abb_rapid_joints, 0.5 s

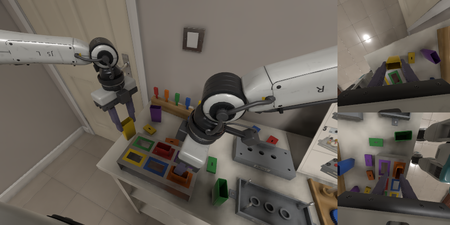R joints 123 9 -117 113 -66 50 8, 343 40 118, 3 19 -98, -99 13 0, 41. L joints 119 54 -122 108 -77 77 -63, 439 277 115, 1 0 -100, 94 -35 1, 50. Torso joints 386. Base. Camera 148 24 500, 70 21 -69, 28 -96 0
T_ROB_R: MoveAbsJ [123.0,9.3,-117.1,113.2,-66.5,49.8,7.8], vmax, fine, tool0;
T_ROB_R: g_MoveTo 41.0;
T_ROB_L: MoveAbsJ [118.5,54.3,-122.0,108.2,-76.9,77.1,-62.8], vmax, fine, tool0;
T_ROB_L: g_MoveTo 50.4;
Set_torso [386.1];
Set_base [0.0,0.0,0.0];

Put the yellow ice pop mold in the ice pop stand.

T_ROB_R: MoveAbsJ [113.9,11.9,-118.1,89.5,-63.0,52.3,-7.1], vmax, fine, tool0;
T_ROB_L: MoveAbsJ [126.4,54.0,-113.5,112.0,-68.4,88.8,-97.0], vmax, fine, tool0;
T_ROB_L: g_MoveTo 46.3;
Set_torso [384.8];
Set_base [0.2,0.0,0.0];
